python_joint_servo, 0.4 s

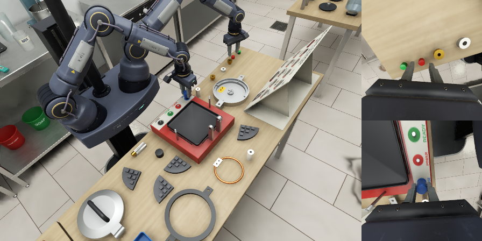R joints -77 71 -28 78 22 54 142, 303 244 931, 0 0 -100, -100 8 0, 27. L joints 61 41 -5 71 -7 50 -85, 287 683 881, 0 0 -100, -42 -91 0, 38. Torso joints 580. Base. Camera 848 -299 1692, -47 41 -78, 76 64 -12
right.servo_j([-1.348, 1.247, -0.483, 1.365, 0.377, 0.937, 2.476])
right.gripper.move(0.027)
left.servo_j([1.067, 0.711, -0.082, 1.238, -0.124, 0.875, -1.489])
left.gripper.move(0.038)
torso.move(0.580)
base.move(0.000, 0.000, 0.000)

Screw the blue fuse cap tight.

right.servo_j([-1.347, 1.247, -0.484, 1.364, 0.377, 0.940, 2.478])
right.gripper.move(0.038)
